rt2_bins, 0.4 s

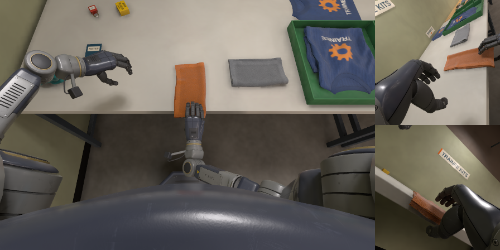R 424 -9 1, 86 0 -52, 52 0 86, 63, tips 15 8 124, 21 86 126, 4 86 125, -12 87 122, -28 89 109. L 491 238 163, 18 -26 -95, -55 77 -31, 50, tips 15 -15 124, 21 -79 125, 4 -80 125, -13 -79 122, -28 -82 109. Base. Head 0 69. Camera 88 2 720, 36 0 -93, 0 -100 0

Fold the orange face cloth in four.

0 134 128 128 128 128 128 87 128 128 128 128 128 128 128 128 128 128 128 128 128 128 128 128 128 128 128 128 128 122 128 128 128 128 128 128 128 128 128 128 128 128 128 128 128 128 128 128 128 128
